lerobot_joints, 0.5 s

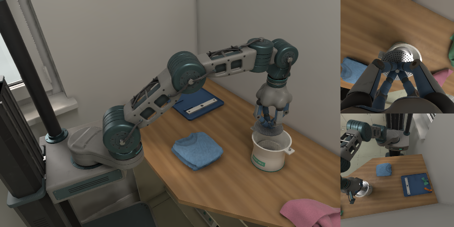R joints 46 -37 46 50 0 84 93, 672 -203 171, 0 0 -100, -22 -98 0, 6, tips 0 -12 157, 13 0 157, 0 13 157, -13 0 157. Torso joints 578. Base. Camera 129 -781 793, 24 76 -60, 93 -36 -8
{"j1.pos": 46.1, "j2.pos": -36.6, "j3.pos": 46.0, "j4.pos": 49.7, "j5.pos": -0.2, "j6.pos": 84.0, "j7.pos": 93.1, "grip.pos": 4, "thumb_x.pos": 0.0, "thumb_y.pos": -12.5, "thumb_z.pos": 156.7, "index_x.pos": 12.6, "index_y.pos": 0.0, "index_z.pos": 157.0, "middle_x.pos": 0.0, "middle_y.pos": 12.7, "middle_z.pos": 156.7, "ring_x.pos": -12.6, "ring_y.pos": 0.0, "ring_z.pos": 156.9, "t1.pos": 578.0, "forward.pos": 0.0, "left.pos": 0.0, "turn_left.pos": 0.0}

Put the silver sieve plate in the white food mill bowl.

{"j1.pos": 48.2, "j2.pos": -37.3, "j3.pos": 49.3, "j4.pos": 47.4, "j5.pos": 1.6, "j6.pos": 82.9, "j7.pos": 90.1, "grip.pos": 0, "thumb_x.pos": 0.0, "thumb_y.pos": 0.6, "thumb_z.pos": 149.6, "index_x.pos": -9.4, "index_y.pos": 0.0, "index_z.pos": 143.0, "middle_x.pos": 0.0, "middle_y.pos": -8.2, "middle_z.pos": 143.7, "ring_x.pos": 8.4, "ring_y.pos": 0.0, "ring_z.pos": 144.1, "t1.pos": 578.6, "forward.pos": 0.2, "left.pos": 0.0, "turn_left.pos": 0.0}
